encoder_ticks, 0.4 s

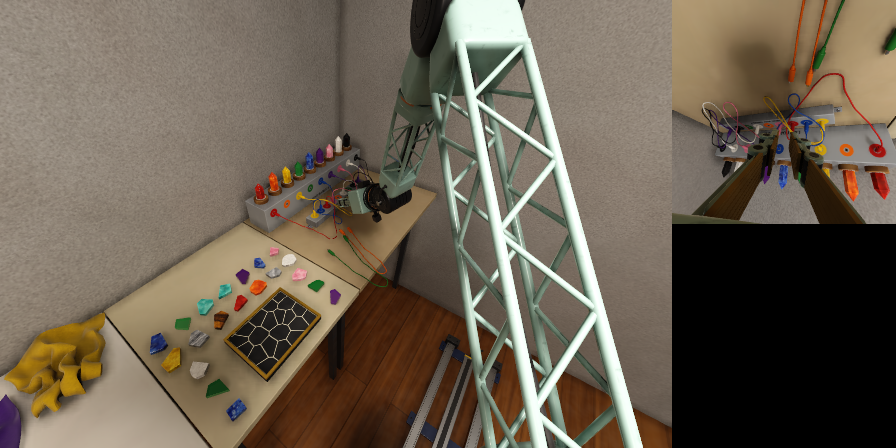R joints -2 48 115 150 40 11, 977 134 132, 74 34 -57, -41 91 0, 22. Torso joints 155. Base. Head -2 40. Camera 65 207 774, 77 -3 -64, -4 -100 0
2030,2597,3354,3753,2500,2168,22,155,0,0,2048,2024,2502

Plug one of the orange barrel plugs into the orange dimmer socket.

2053,2635,3419,3778,2595,2102,22,155,0,0,2048,2025,2502
